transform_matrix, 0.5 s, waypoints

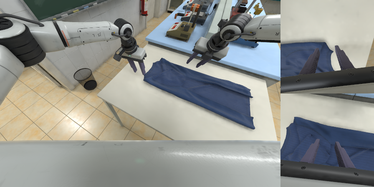R 603 -322 941, 43 -3 -90, -40 -90 -16, 51. L 580 5 898, 14 -24 -96, 49 86 -14, 52. Base. Head 0 57. Camera 140 0 1315, 55 0 -84, 0 -100 0
right matrix: 0.809 -0.396 0.434 0.603 -0.425 -0.905 -0.033 -0.322 0.406 -0.158 -0.900 0.941; gripper: 0.051
left matrix: -0.858 0.495 0.141 0.580 0.456 0.858 -0.235 0.005 -0.237 -0.137 -0.962 0.898; gripper: 0.052
base: 0.000 0.000 0.000
head: 0.000 0.993

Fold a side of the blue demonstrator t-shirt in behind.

right matrix: 0.769 -0.470 0.433 0.574 -0.492 -0.868 -0.068 -0.370 0.408 -0.161 -0.899 0.941
left matrix: -0.816 0.564 0.128 0.579 0.524 0.815 -0.247 -0.042 -0.244 -0.135 -0.960 0.898
base: 0.000 0.000 0.074
